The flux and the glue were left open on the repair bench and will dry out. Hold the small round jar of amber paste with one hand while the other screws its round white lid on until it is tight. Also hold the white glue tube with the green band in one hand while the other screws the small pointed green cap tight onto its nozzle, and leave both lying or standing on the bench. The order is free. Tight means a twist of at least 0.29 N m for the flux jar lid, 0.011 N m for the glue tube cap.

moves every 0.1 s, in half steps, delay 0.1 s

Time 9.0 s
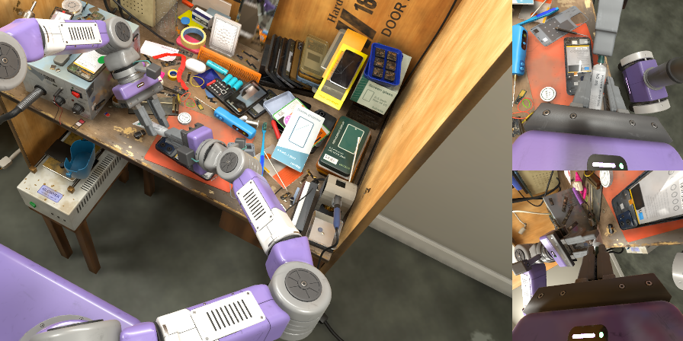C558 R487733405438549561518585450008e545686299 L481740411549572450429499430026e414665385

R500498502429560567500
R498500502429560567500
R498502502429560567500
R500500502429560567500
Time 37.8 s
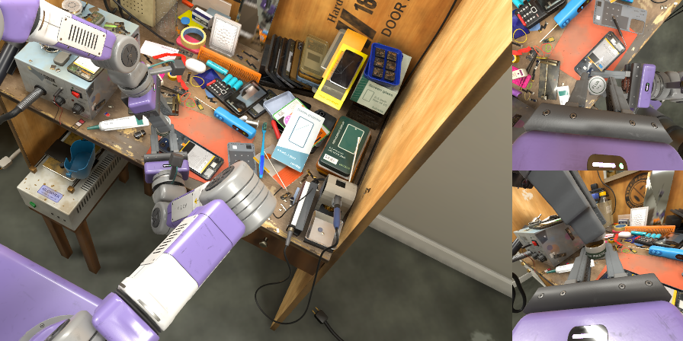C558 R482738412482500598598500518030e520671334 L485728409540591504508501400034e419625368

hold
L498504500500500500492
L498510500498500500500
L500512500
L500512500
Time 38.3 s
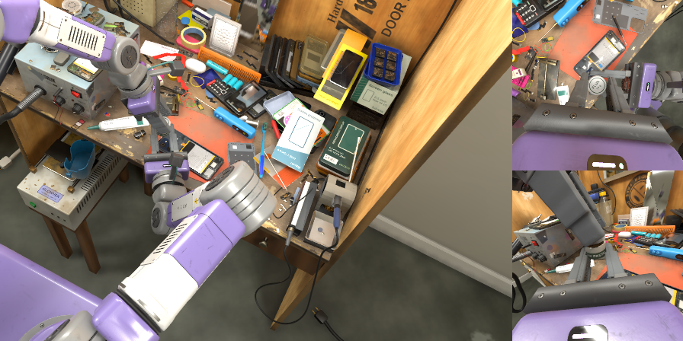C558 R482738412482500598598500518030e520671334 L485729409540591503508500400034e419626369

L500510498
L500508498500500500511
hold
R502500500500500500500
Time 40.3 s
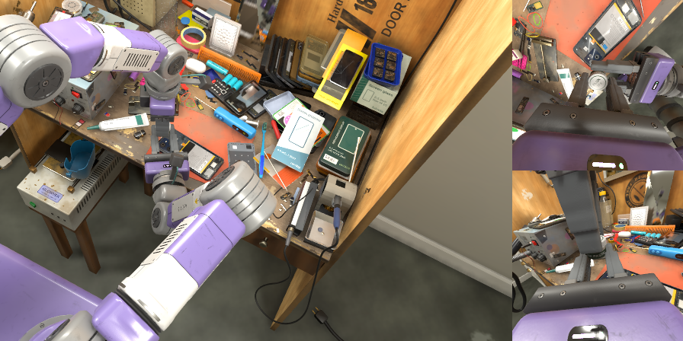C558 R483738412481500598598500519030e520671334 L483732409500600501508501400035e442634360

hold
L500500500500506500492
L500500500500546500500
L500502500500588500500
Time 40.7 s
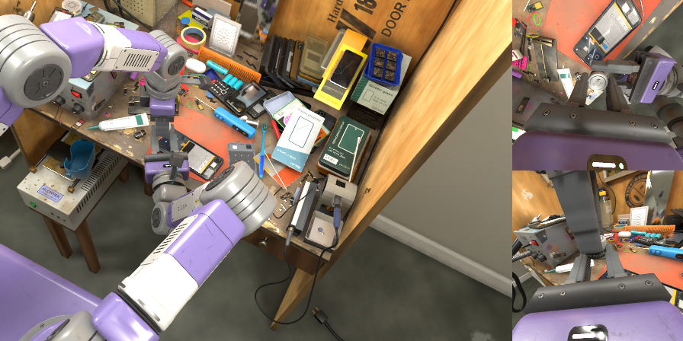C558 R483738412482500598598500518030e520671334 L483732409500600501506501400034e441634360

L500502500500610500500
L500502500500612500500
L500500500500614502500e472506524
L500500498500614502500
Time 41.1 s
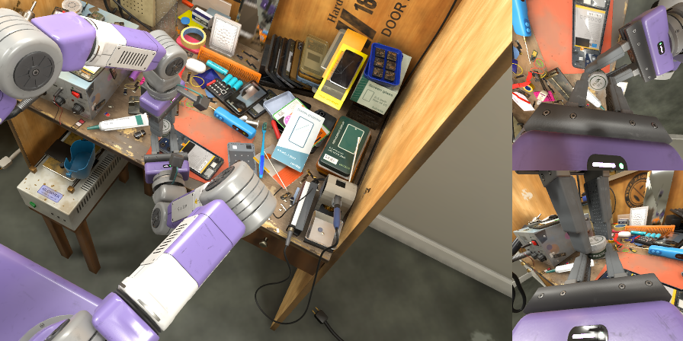C558 R483738412482500598598500518030e520671334 L483733409500600501439501421034e437634364

L498502500500614500500
L498502498500614500500
L498502498500614502500
L500502498500612502500
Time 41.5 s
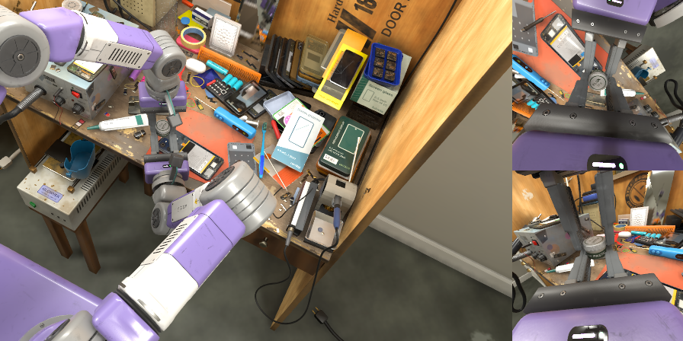C558 R482738412481500598598500519030e520671334 L483733409501600501400501492034e432636368

L500502500500612502500
L498502500500614502500
L498500500500614502500
L498500500500614502500
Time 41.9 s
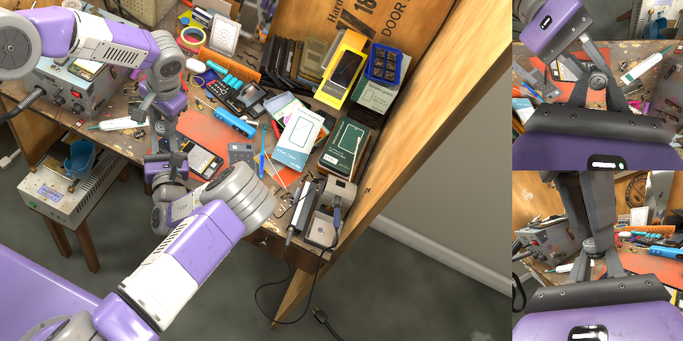C558 R482738412481500598598500519030e520671334 L483733409500600501427500568034e428638372

L498502500500614502500
L498502500500614502500
L498500500500614502500
L498500500500612502500
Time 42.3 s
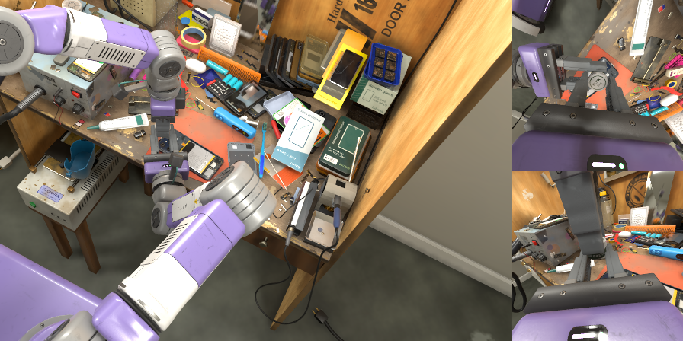C558 R482738412481500598598500519030e520671334 L483733408500600500501500600034e425641375

L498502500500612502500e481520515
L498502500500614500500
L496502502500614500500
L498500502500612502500
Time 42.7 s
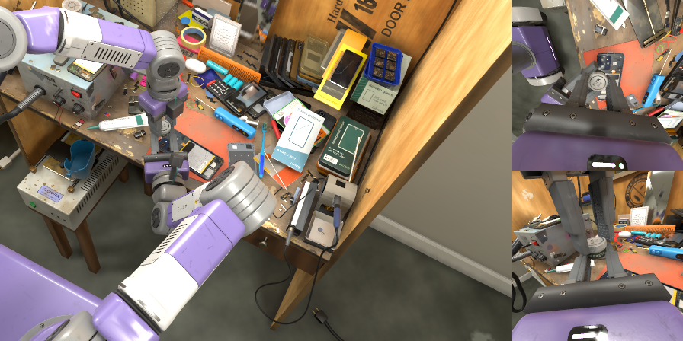C558 R482738412481500598598500519030e520671334 L483733408500600500575500567034e422645378

L498500500502600502500
L498502500502588500500
L496500502500578500500
L496500502500572502500
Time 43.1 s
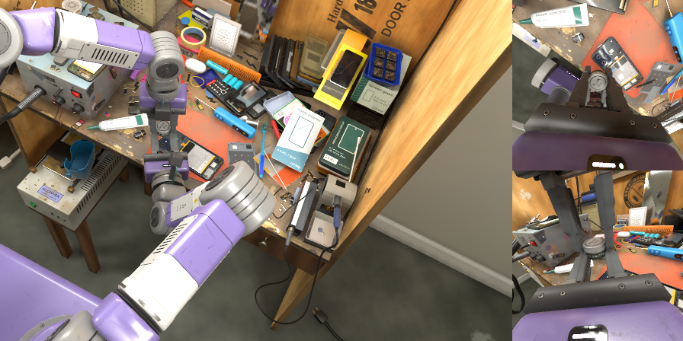C558 R483738412483500599599500517030e520671334 L484733408500600501600499501034e419647379

L498500502502566502500
L498502502500556502500
L498502500500536502500
hold
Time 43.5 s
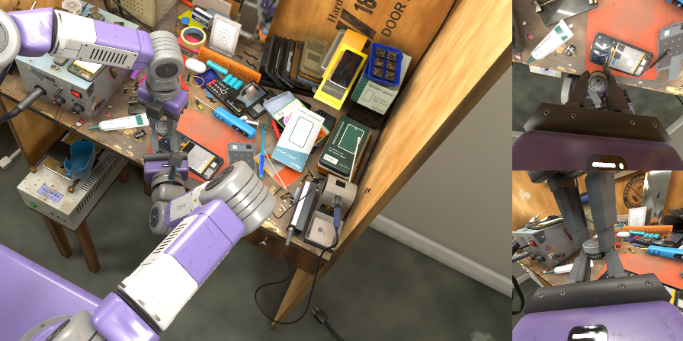C558 R483738412483500599599500517031e520671334 L484733408500600500590500457034e419649380

hold
R498500498500496500520
hold
hold
hold
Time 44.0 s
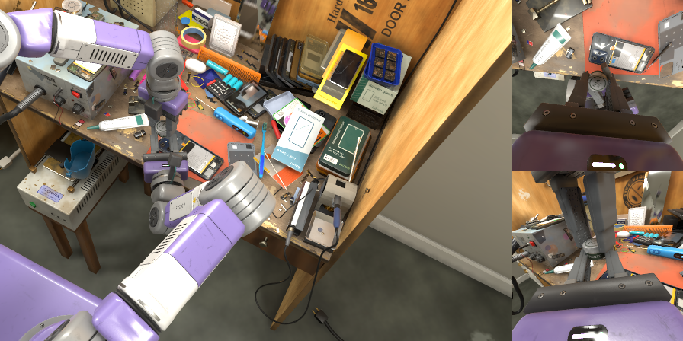C558 R483738412484500599599500516030e520671334 L484733408500600500588500452034e418649380

hold
hold
R500500498
R503500488
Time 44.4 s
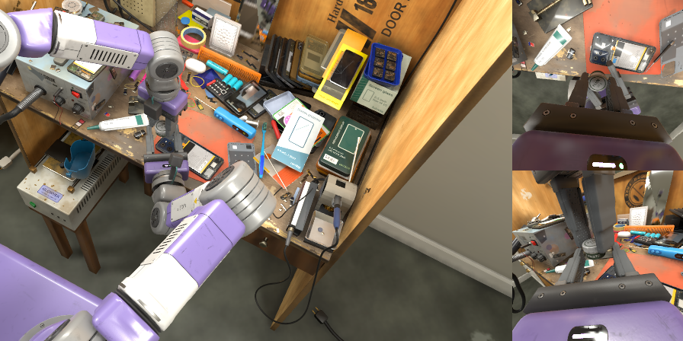C558 R483738412482500598598500518050e520671334 L483733409500600501587501451034e419649380

R506498474 L498500500
R513496453e515488487 L488508501e498498502
R523492435 L474518504e477504508
R535484426 L457532507e463512515
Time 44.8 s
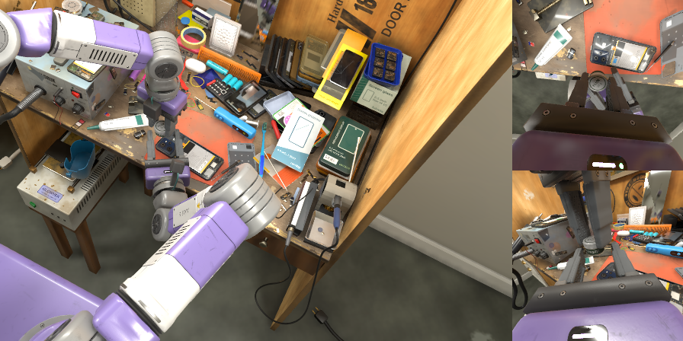C558 R484738407482500598598500518050e522670333 L482734409500600501587501451034e418649380

R546478423 L445544510
R548476423 L449554510
R547474431 L461558507
R538480449 L476560504
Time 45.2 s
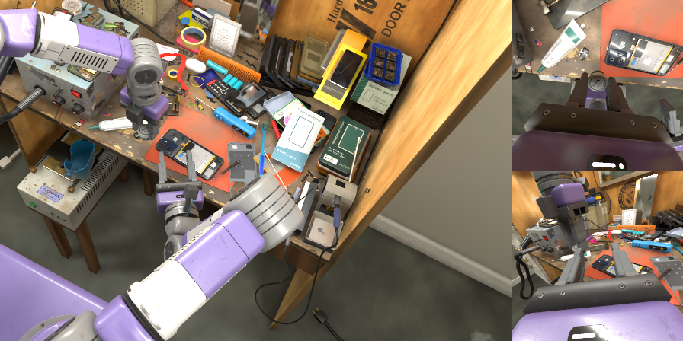C558 R493734390482500598598500518050e530664325 L472742411500600501587500451034e410651383

R524488466 L488558503
R511494485 L494546502
R504498496 L498532500
R500500500 L500518500
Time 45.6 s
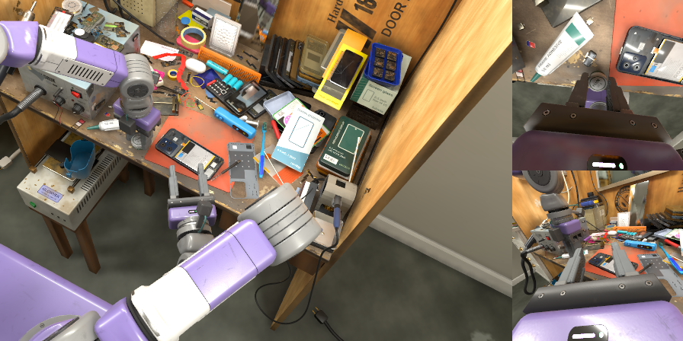C558 R498731382482500598598500518050e534660320 L469754411500600500587501451034e410657385

L500510500
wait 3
L500502500500500500516
hold
hold
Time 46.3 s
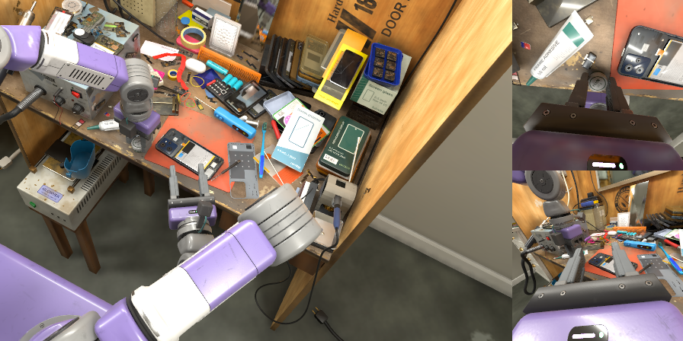C558 R498731382482500598598500518050e534660320 L469757411500600501587501451034e411659385

hold
hold
hold
L500494500
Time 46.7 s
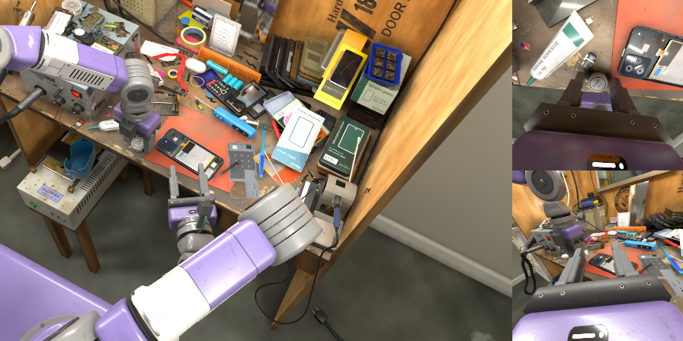C558 R498731382482500598598500518050e534660320 L469757411500600501587501451050e411659385

L500486500
L498468498
L495448492
L493428483
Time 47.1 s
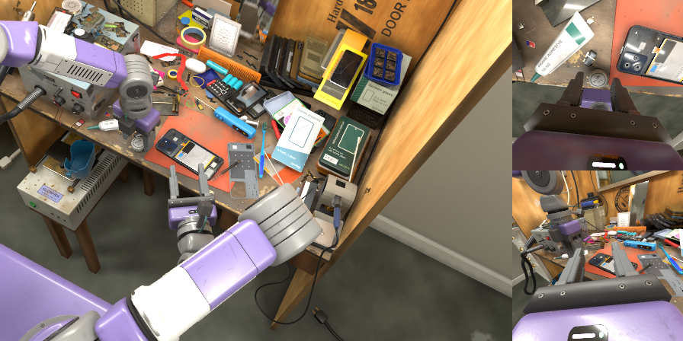C558 R498731382482500598598500518050e534660320 L468752411500600501587501451050e410657385

L490416475
L488410471
L484412471e467440484
L488426475
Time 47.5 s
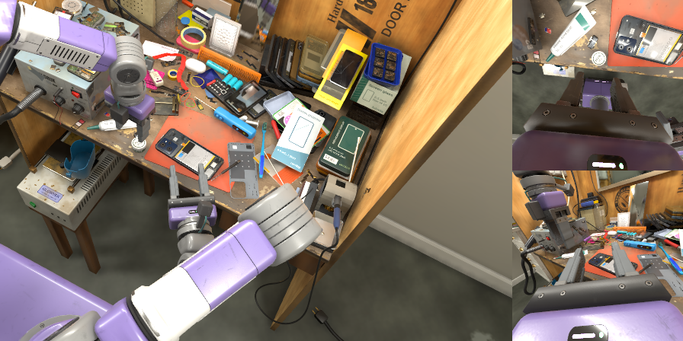C558 R498731382482500598598500518050e534660320 L466734406500600501587501451050e405643382

L491448481
L495470490
L498488496
hold
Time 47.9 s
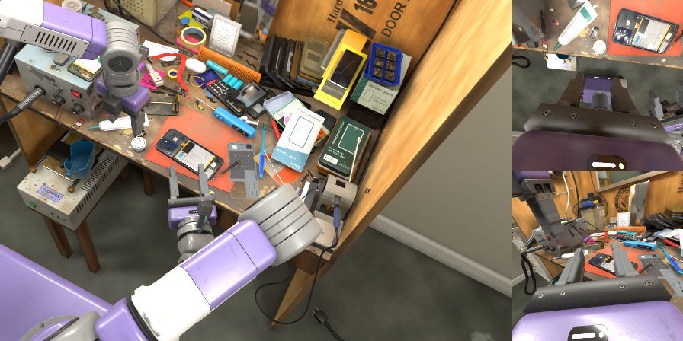C558 R498731382482500598598500518050e534660320 L464724402500600501587501451050e400635379

hold
hold
hold
hold
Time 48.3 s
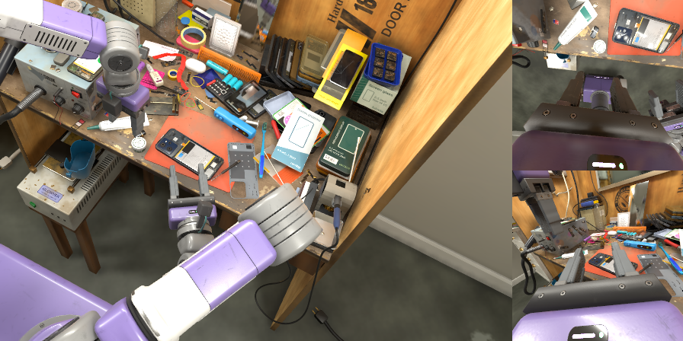C558 R498731382482500598598500518050e534660320 L464725402500600501587501451050e400635379

hold
hold
hold
hold
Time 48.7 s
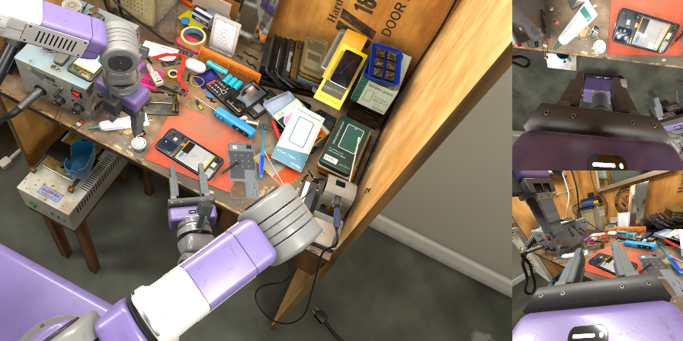C558 R498731382482500598598500518050e534660320 L464725402500600501587501451050e400635379

done
